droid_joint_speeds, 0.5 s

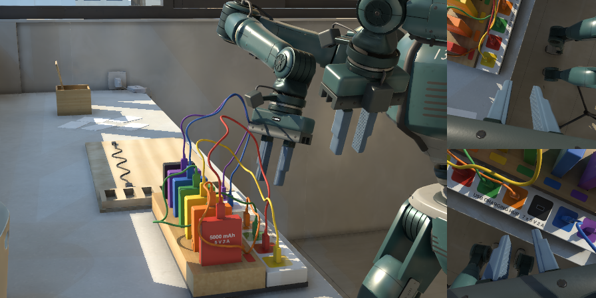R joints 110 32 -106 122 -95 72 65, 403 -69 109, 27 8 -96, 43 -90 5, 30. L joints 115 52 -97 107 -59 84 -40, 412 160 224, -4 -32 -95, -99 11 0, 27. Torso joints 381. Base. Camera 958 831 431, -44 -86 -25, -89 45 1

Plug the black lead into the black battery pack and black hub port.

[0.04, 0.28, -0.02, -0.07, 0.42, 0.12, -0.85, 0.73, 0.07, 0.03, 0.02, 0.16, -0.01, 0.06, 0.15, 0.76, -0.001, 0.000, 0.000, 0.000]
